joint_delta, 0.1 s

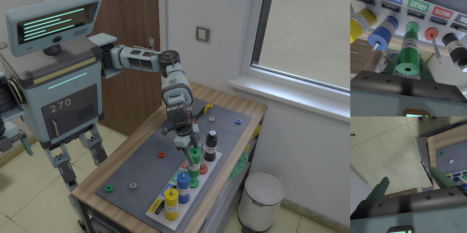R joints 125 68 -80 117 -73 108 -137, 375 -333 358, 9 1 -100, -17 99 0, 110. L joints 111 27 -101 72 78 -73 63, 654 210 191, 36 10 -93, -27 96 0, 50. Torso joints 490. Base. Camera 1141 -373 1025, -55 54 -64, 70 72 0

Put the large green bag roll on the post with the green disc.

R499500499501500499500500 L467498490499477530514490 B500500500
